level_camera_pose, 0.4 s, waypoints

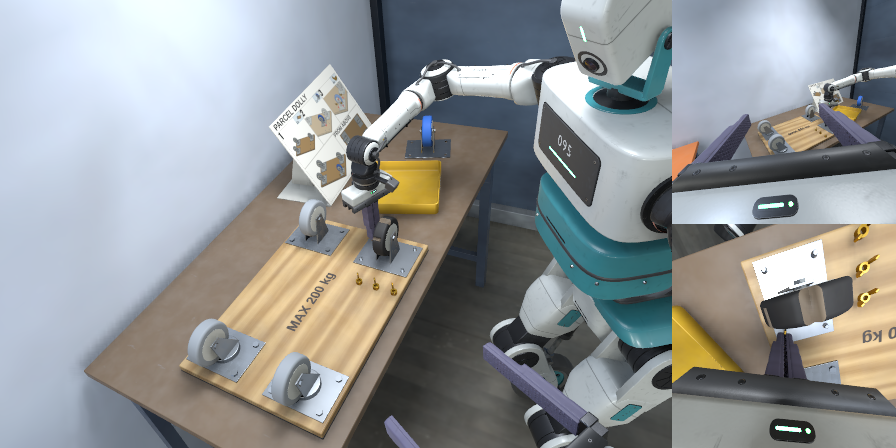R -29 871 983, 0 100 0, -80 0 -60, 3. L 48 492 286, -54 7 84, 84 -3 55, 128. Base. Camera 919, -10 64 76, 99 15 0
R493718496500600500420500440003 L512623321446507584584497555128 B500500500

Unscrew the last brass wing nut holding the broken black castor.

R493717496500600500419500441013
